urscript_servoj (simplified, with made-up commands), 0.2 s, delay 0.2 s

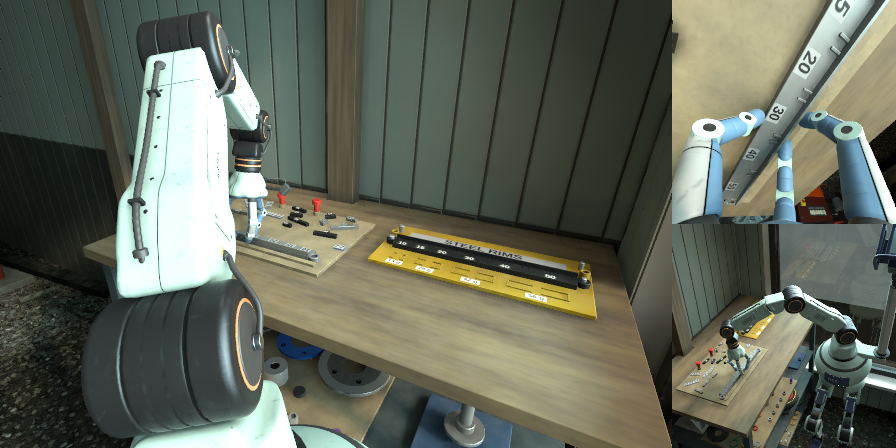R joints 58 38 76 17 71 -154, 298 -453 30, 0 20 -98, 2 98 20, 40, tips 0 -33 147, 22 14 147, -21 14 148. Torso joints 166. Base. Camera -281 171 414, 43 -81 -40, -88 -47 0
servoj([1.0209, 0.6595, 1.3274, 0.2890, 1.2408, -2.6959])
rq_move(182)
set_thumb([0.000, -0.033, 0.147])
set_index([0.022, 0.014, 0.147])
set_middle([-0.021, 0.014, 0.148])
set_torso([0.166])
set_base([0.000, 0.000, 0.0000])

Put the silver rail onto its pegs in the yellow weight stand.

servoj([1.0214, 0.6615, 1.3249, 0.2892, 1.2419, -2.6962])
rq_move(217)
set_thumb([0.000, -0.034, 0.146])
set_index([0.015, 0.009, 0.147])
set_middle([-0.013, 0.008, 0.147])
set_base([0.000, 0.000, -0.0001])
